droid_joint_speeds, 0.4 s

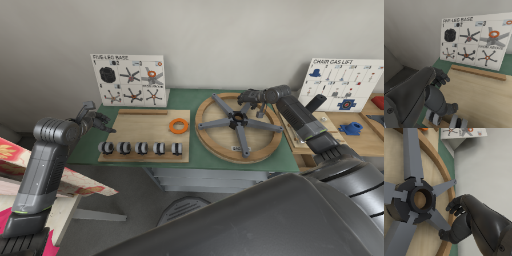R joints 6 55 0 91 57 -52 -43, 478 -510 97, 24 -37 -90, 83 55 -1, 51, tips 15 13 124, 21 80 125, 4 79 125, -13 80 122, -28 82 109. L joints 27 32 -22 110 28 -76 60, 526 191 168, 16 -43 -89, -94 -34 -1, 60, tips 15 -9 124, 21 -85 126, 4 -84 125, -12 -85 122, -28 -87 109. Torso joints 347. Base. Head -20 54. Camera 64 -27 649, 55 -20 -81, -34 -94 0

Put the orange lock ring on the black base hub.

[0.01, 0.05, 0.03, 0.06, 0.03, -0.06, 0.03, 0.47, 0.000, 0.000, 0.000, 0.000, 0.000, 0.000, 0.000, 0.000, 0.000, 0.000, 0.000, 0.000, 0.000, 0.000, 0.000, 0.00, 0.00, 0.00, 0.00, 0.00, 0.00, 0.00, 0.37, 0.000, 0.000, 0.000, 0.000, 0.000, 0.000, 0.000, 0.000, 0.000, 0.000, 0.000, 0.000, 0.000, 0.000, 0.000, 0.000, 0.000, 0.000, 0.000, 0.00, 0.00]
